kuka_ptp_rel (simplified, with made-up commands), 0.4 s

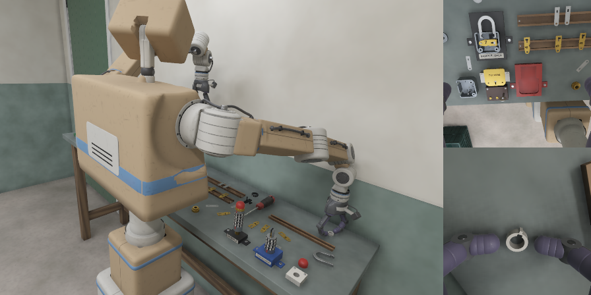R joints 82 23 -117 26 -68 22 -58, 494 -419 -2, 0 0 -100, -93 38 0, 29, tips 0 -23 129, 0 23 130. L joints 136 17 -115 87 -84 43 -118, 400 205 327, 0 0 -100, 0 -100 0, 126, tips 0 75 146, 0 -74 147. Torso joints 550. Base. Camera -386 -675 569, 69 65 -32, 70 -71 7

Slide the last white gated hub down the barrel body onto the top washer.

R: PTP_REL {A1 0.12, A2 0.54, A3 0.62, A4 0.63, A5 -0.23, A6 -0.65, A7 -0.17}
R: GRIP(17.8)
R: SET_thumb({thumb_x 0.0, thumb_y 3.1, thumb_z -0.2})
R: SET_index({index_x 0.0, index_y -3.7, index_z -1.0})
